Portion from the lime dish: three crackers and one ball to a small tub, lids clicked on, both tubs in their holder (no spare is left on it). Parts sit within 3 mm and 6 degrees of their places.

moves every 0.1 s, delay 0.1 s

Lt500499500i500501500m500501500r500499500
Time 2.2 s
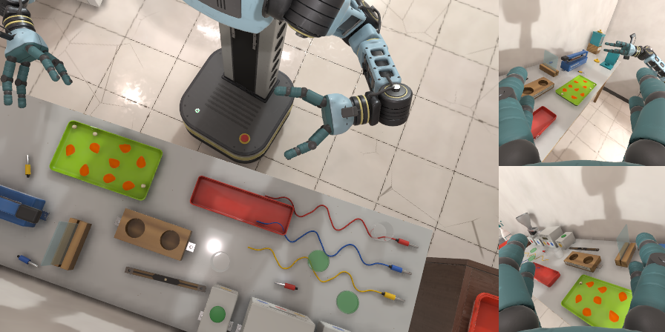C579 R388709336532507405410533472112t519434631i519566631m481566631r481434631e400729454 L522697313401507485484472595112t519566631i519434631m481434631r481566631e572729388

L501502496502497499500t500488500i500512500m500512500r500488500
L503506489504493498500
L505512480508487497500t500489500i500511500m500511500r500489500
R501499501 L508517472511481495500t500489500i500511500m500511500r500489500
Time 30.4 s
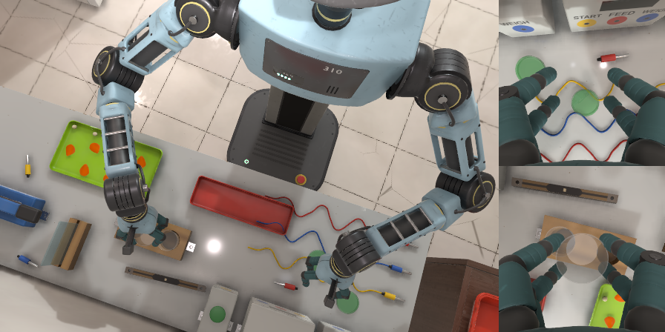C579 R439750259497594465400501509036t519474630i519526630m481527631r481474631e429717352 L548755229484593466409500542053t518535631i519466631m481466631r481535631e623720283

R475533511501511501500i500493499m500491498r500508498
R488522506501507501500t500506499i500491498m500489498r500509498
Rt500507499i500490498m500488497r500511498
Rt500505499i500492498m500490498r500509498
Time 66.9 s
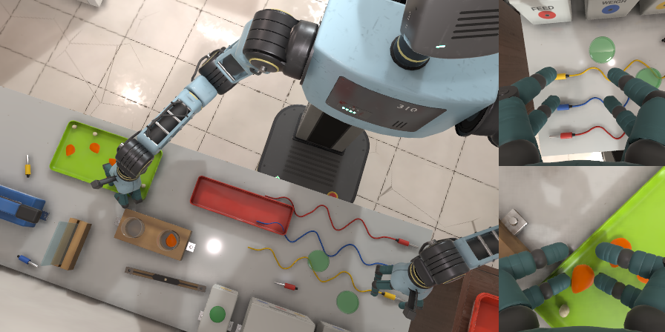C579 R414781290458588478454500589021t519482609i519519609m481519609r481481609e488738360 L587747224484593466409500541053t518535631i519466631m481466631r481535631e665716268

R500500501t500505500
Rm500500501r500500501
Rt500504500i500495500r500498500
Rt500501499i500498499m500497499r500503499
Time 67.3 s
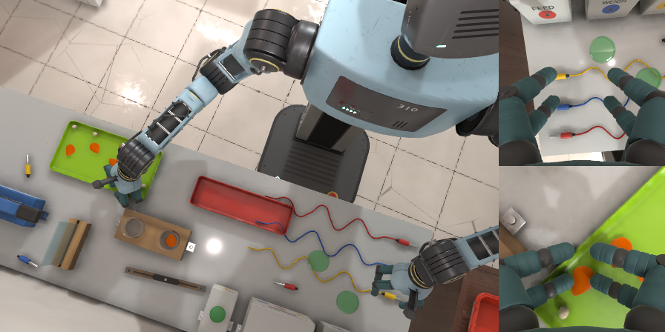C579 R414781291458588478454500589012t519486609i519515609m481516609r481484609e488738360 L587747224484593466409500541053t518535631i519466631m481466631r481535631e665716268

Rt500501499i500498499
R500498500r500505499
R500495500m500497499
R500488501t500501500
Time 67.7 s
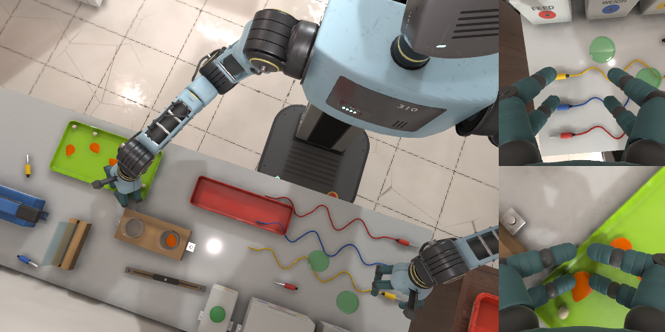C579 R414781291458588478454500589008t519488608i519512608m481514608r481486608e488738360 L587747224484593466409500541053t518535631i519466631m481466631r481535631e665716268

R501482501i500499500m500498500
R501479501r500501500
R501480501m500500501
R500486500t500501500i500499500m500499500r500502500
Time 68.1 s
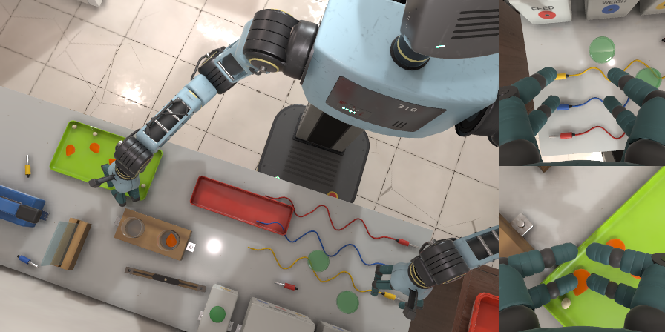C579 R414775291458588478454500589007t519489608i519512608m481512608r481488608e487737360 L587747224484593466409500541053t518535631i519466631m481466631r481535631e665716268

Rt500500501m500500501r500500501
R500497501t500501500i500499500m500498500r500501500
Rt500499501i500500501m500499501r500500501
R501499501
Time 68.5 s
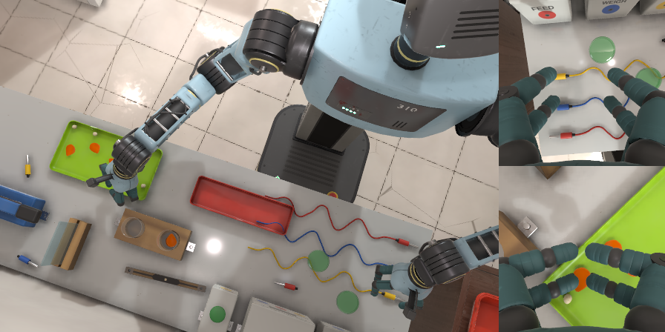C579 R414773291458588478454500589006t519489609i519511608m481511609r481489608e486737360 L587747224484593466409500541053t518535631i519466631m481466631r481535631e665716268

hold
hold
hold
R501500500
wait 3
R493499504500504500500t500491500i500509500m500509500r500491500
R484499508500508500500
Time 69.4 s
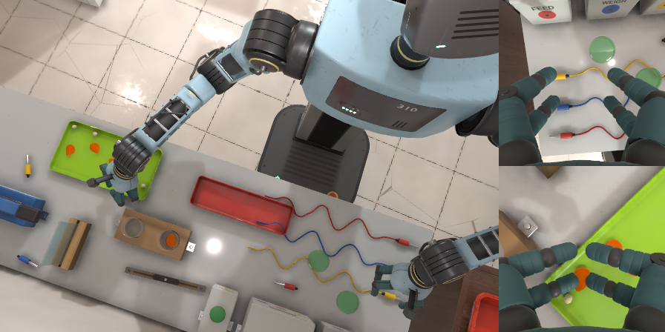C579 R414773290458588478454500589007t519488609i519511609m481511609r481489609e487737360 L587747224484593466409500541053t518535631i519466631m481466631r481535631e665716268

R474499513499512500500
R468499515499515500500
R470499515499514501500i500502500m500502500r500498500e488495490
R476499512500512501500e489496492
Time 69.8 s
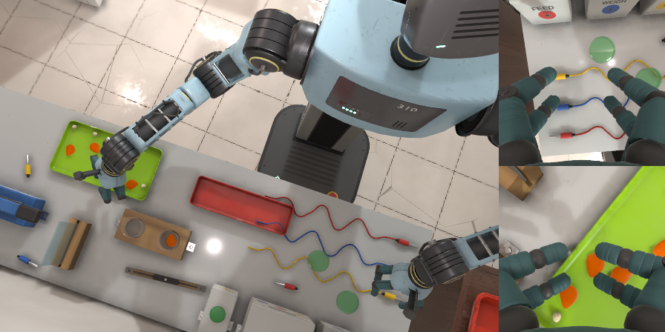C579 R405773295455588484467501595024t519480609i519520609m481520609r481480609e484736357 L587747224484593466409500541053t518535631i519466631m481466631r481535631e665716268

R486499507500507501500e493497496
hold
hold
R501499501
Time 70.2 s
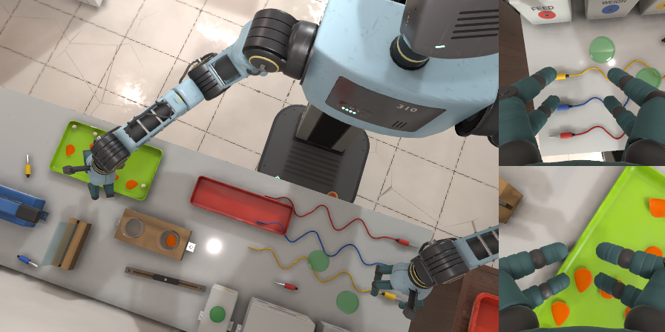C579 R400773297454588488475500597025t519480609i519520609m481521609r481480609e481735355 L587747224484593466409500541053t518535631i519466631m481466631r481535631e665716268

hold
R502501501
R504508502500501500500
R507516503
R507519503
R506516503500500501500
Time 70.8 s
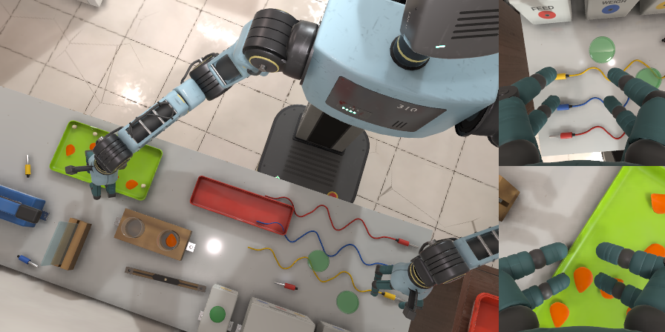C579 R401775297454588488476500597025t519480609i519520609m481521609r481479609e483736355 L587747224484593466409500541053t518535631i519466631m481466631r481535631e665716268

R503513502
R502511501
R501507500
hold
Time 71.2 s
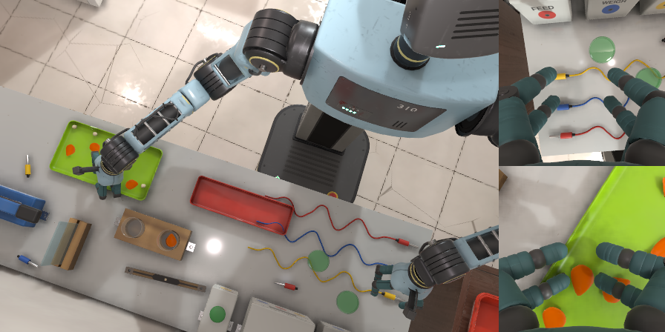C579 R402781298453587488476500597025t519480609i519520609m481521609r481479609e485737355 L587747224484593466409500541053t518535631i519466631m481466631r481535631e665716268

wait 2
R500500501t500505499i500495500m500495500r500505500
R500499501500500501500
Rt500505500i500495500
R500498501500500500500t500505500i500495500m500501500r500499500
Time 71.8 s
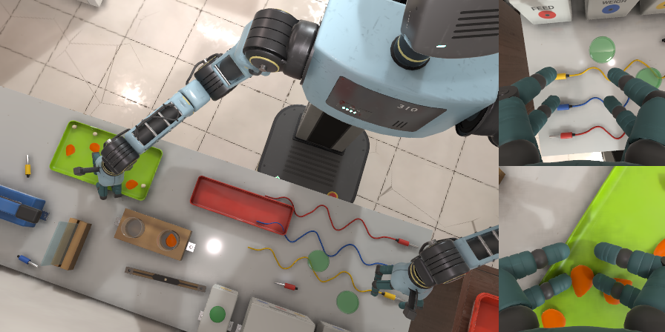C579 R402781298453587488476500597019t519483609i519518609m481518609r481482609e485737355 L587747224484593466409500541053t518535631i519466631m481466631r481535631e665716268

Rt500505500i500495500
Rt500500499i500499499m500498499r500502499
Rt500500499i500498499m500495499r500505499
R501499500
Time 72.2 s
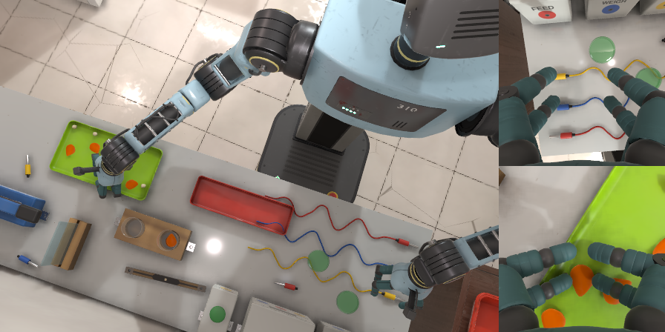C579 R402781298453588489476500597009t519488609i519513609m481518609r481482609e485737355 L587747224484593466409500541053t518535631i519466631m481466631r481535631e665716268

R501497500t500501500
R501495500
R500489501
R500483501
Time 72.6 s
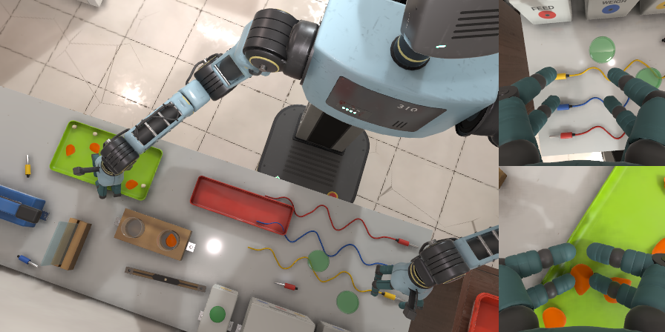C579 R402780298453587488476500597009t519487608i519512608m481515609r481485609e485737355 L587747224484593466409500541053t518535631i519466631m481466631r481535631e665716268

R501479501
R501479500
R501485500e495497502
hold
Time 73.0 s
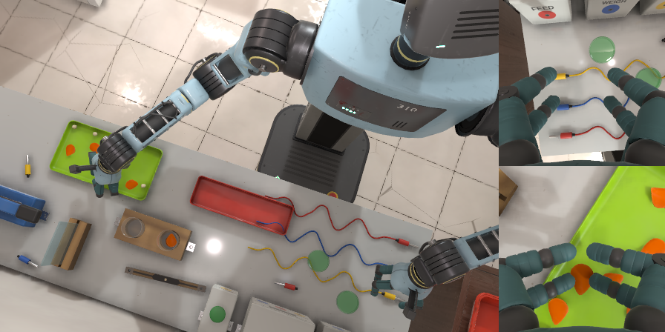C579 R402774298453587488476500597009t519488608i519512608m481515609r481485609e484737356 L587747224484593466409500541053t518535631i519466631m481466631r481535631e665716268

hold
hold
R504492498500494500500
R508483494500488500500
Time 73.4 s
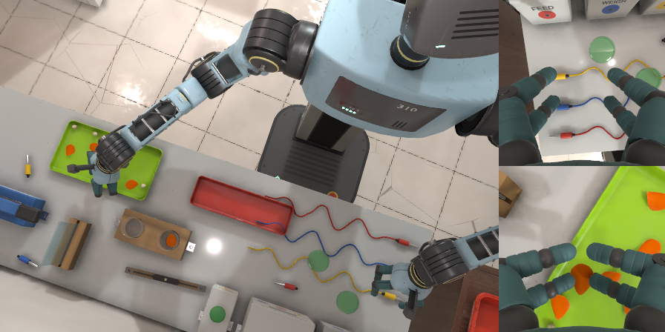C579 R402772298453587488476500597009t519488608i519512608m481515609r481485609e483736356 L587747224484593466409500541053t518535631i519466631m481466631r481535631e665716268

R514474488500480500500
R519471484500474500500
R525472478500471500500
R529474474500470500500
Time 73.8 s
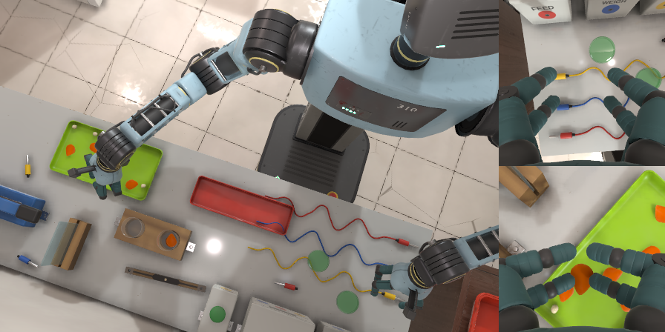C579 R407764293457587477453500588009t519488608i519512608m481515609r481485609e481734360 L587747224484593466409500541053t518535631i519466631m481466631r481535631e665716268

R533479470500469499500e491494504
R536483466499469499500e490494501
R541489461499469499500e491495496
R546493457499469499500e492497491
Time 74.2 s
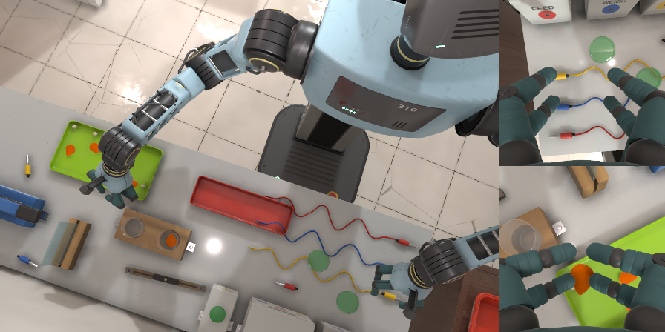C579 R417757283467588465427499568009t519488608i519512608m481515609r481485609e479733361 L587747224484593466409500541053t518535631i519466631m481466631r481535631e665716268

R550497453500469499500
R552500451500469499500
R549501454499469499500
R543503459499469499500
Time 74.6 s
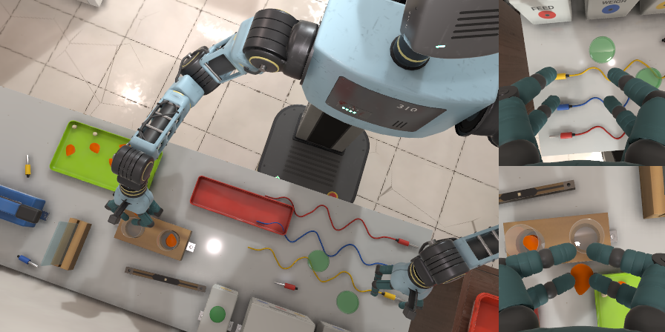C579 R434756267482588456407499537009t519488608i519512608m481515609r481485609e476732356 L587747224484593466409500541053t518535631i519466631m481466631r481535631e665716268

R535506467499469499500
R527509474499470500500
R521513480499475500500
R516516485499481499500
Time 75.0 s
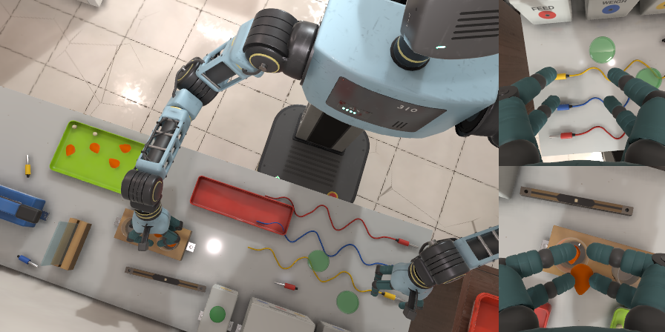C579 R449759253501588452400500496009t519488608i519512608m481515609r481485609e473731348 L587747224484593466409500541053t518535631i519466631m481466631r481535631e665716268

R511519491499489499500
R507519495
R503513499
hold
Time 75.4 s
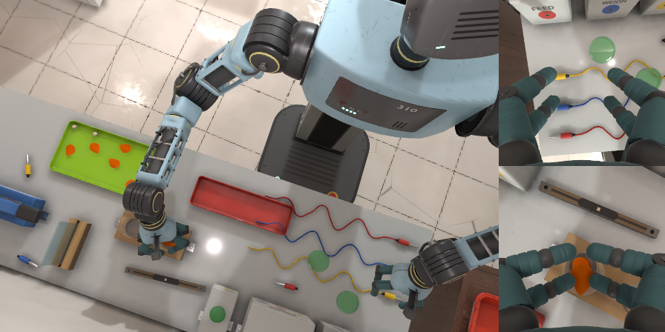C579 R452764249508587452401500483009t519488608i519512608m481515609r481485609e474731346 L587747224484593466409500541053t518535631i519466631m481466631r481535631e665716268

hold
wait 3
Rt500499500m500498499
Rt500497500i500503500m500500499r500500499
Rt500495501i500506501m500503500r500497500
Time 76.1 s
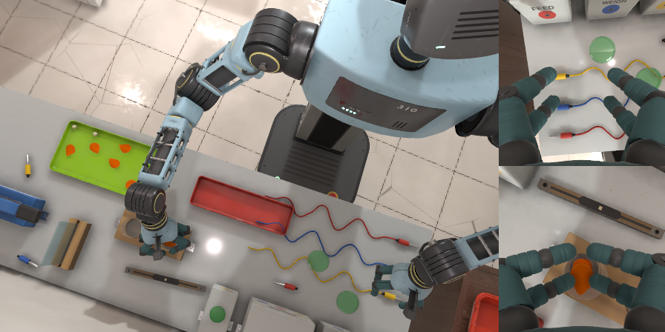C579 R452766249509587452401500483010t519487608i519512608m481515609r481485609e474731346 L587747224484593466409500541053t518535631i519466631m481466631r481535631e665716268

Rt500495501i500506501
Rm500503501r500497501
Rr500498500
Rm500501500
Ri500501500
